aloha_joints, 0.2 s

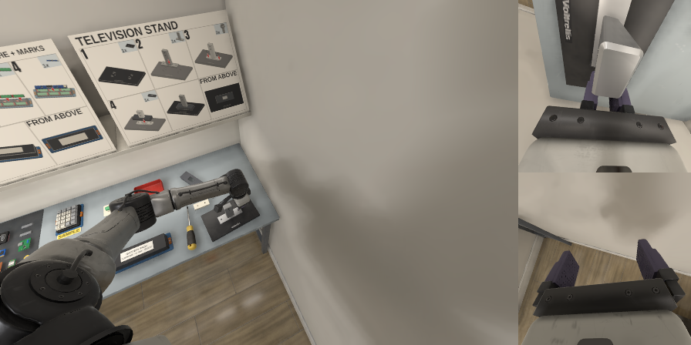R joints -51 -8 20 119 55 -28 127, 171 -310 69, 77 2 -63, -1 -100 -5, 94. L joints 19 42 -39 86 45 -80 7, 455 354 62, 0 0 -100, 31 95 0, 20. Torso joints 525. Base. Head 40 56. Camera 215 46 863, 43 36 -83, 64 -77 0
[0.336, 0.729, -0.674, 1.504, 0.792, -1.388, 0.129, 0.21, -0.886, -0.137, 0.350, 2.073, 0.958, -0.481, 2.223, 1.00, 0.525, 0.000, 0.000, 0.000, 0.697, 0.976]

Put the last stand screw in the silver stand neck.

[0.347, 0.763, -0.621, 1.473, 0.833, -1.402, 0.163, 0.29, -0.887, -0.138, 0.349, 2.073, 0.958, -0.480, 2.223, 1.00, 0.525, 0.000, 0.000, 0.000, 0.696, 0.976]
